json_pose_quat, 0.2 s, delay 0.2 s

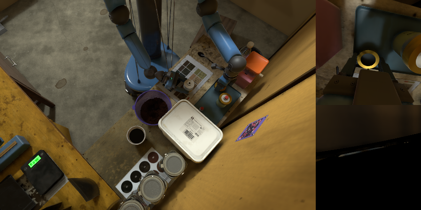R 490 116 35, 44 86 -26, -89 46 0, 54. L 512 309 25, 0 0 -100, 59 -81 0, 63. Base. Camera 882 -124 952, -33 6 -94, 18 98 0
{"right": {"position": [0.490, 0.116, 0.035], "rotation": [0.521, -0.414, 0.676, 0.318], "gripper": 0.054}, "left": {"position": [0.512, 0.309, 0.025], "rotation": [0.000, 0.950, 0.312, 0.000], "gripper": 0.063}, "base": [0.000, 0.000, 0.000]}

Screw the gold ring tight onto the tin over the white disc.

{"right": {"position": [0.489, 0.116, 0.032], "rotation": [0.519, -0.414, 0.677, 0.318], "gripper": 0.045}, "left": {"position": [0.512, 0.309, 0.024], "rotation": [0.000, 0.950, 0.312, -0.001], "gripper": 0.054}}
